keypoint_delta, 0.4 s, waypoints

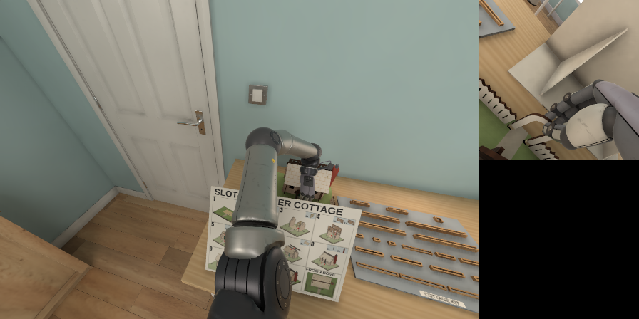R 264 545 383, 0 100 -5, -26 -4 -96, 0, tips 13 33 104, 19 46 105, 5 45 105, -8 36 47. Base. Head -75 40. Camera 641, 0 64 76, 100 0 0

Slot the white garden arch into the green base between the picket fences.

R500506500500499499499499499t501512496i499494497m500494497r500500500 B501500500 E501500
